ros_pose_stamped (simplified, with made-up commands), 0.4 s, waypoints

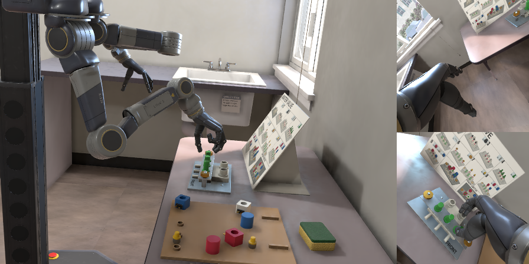R 508 -79 114, 0 0 -100, 99 14 0, 37, tips 15 20 124, 24 73 125, 7 73 125, -9 40 66, -22 39 59. L 244 438 205, 0 0 -100, -100 0 0, 96, tips 15 12 123, 21 -106 124, 4 -106 125, -13 -107 122, -28 -104 102. Base. Camera 305 -1387 556, 12 95 -28, 99 -10 8
right_pose: {position: {x: 0.5081, y: -0.0793, z: 0.1143}, orientation: {x: -0.656, y: -0.755, z: 0.001, w: 0.001}}
right_gripper: {position: 0.0373}
right_thumb: {thumb_x: 0.0148, thumb_y: 0.0203, thumb_z: 0.1240}
right_index: {index_x: 0.0242, index_y: 0.0725, index_z: 0.1248}
right_middle: {middle_x: 0.0067, middle_y: 0.0728, middle_z: 0.1247}
right_ring: {ring_x: -0.0095, ring_y: 0.0400, ring_z: 0.0657}
right_little: {little_x: -0.0216, little_y: 0.0393, little_z: 0.0593}
left_pose: {position: {x: 0.2443, y: 0.4382, z: 0.2051}, orientation: {x: 0.707, y: -0.707, z: -0.001, w: 0.001}}
left_gripper: {position: 0.0960}
left_thumb: {thumb_x: 0.0151, thumb_y: 0.0120, thumb_z: 0.1231}
left_index: {index_x: 0.0211, index_y: -0.1057, index_z: 0.1242}
left_middle: {middle_x: 0.0040, middle_y: -0.1062, middle_z: 0.1253}
left_ring: {ring_x: -0.0125, ring_y: -0.1069, ring_z: 0.1215}
left_little: {little_x: -0.0281, little_y: -0.1044, little_z: 0.1022}
base: {forward: 0.0000, left: 0.0000, turn_left: 0.000}

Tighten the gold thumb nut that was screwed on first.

right_pose: {position: {x: 0.4940, y: -0.1485, z: 0.1020}, orientation: {x: -0.452, y: -0.892, z: -0.001, w: 0.002}}
right_gripper: {position: 0.0371}
right_thumb: {thumb_x: 0.0149, thumb_y: 0.0201, thumb_z: 0.1240}
right_index: {index_x: 0.0242, index_y: 0.0726, index_z: 0.1248}
right_middle: {middle_x: 0.0068, middle_y: 0.0728, middle_z: 0.1247}
right_ring: {ring_x: -0.0095, ring_y: 0.0400, ring_z: 0.0658}
right_little: {little_x: -0.0215, little_y: 0.0393, little_z: 0.0594}
left_pose: {position: {x: 0.2443, y: 0.4381, z: 0.2052}, orientation: {x: 0.707, y: -0.707, z: -0.001, w: 0.000}}
base: {forward: 0.0002, left: 0.0000, turn_left: 0.000}
